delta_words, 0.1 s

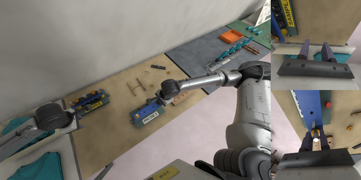R 168 562 210, 0 100 0, -51 0 86, 24. L -299 504 65, 0 100 0, 41 0 -91, 38. Base. Head -24 62. Camera 700, 0 89 46, 100 0 0

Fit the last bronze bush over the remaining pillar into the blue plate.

R close 4 L right 0 B500500500
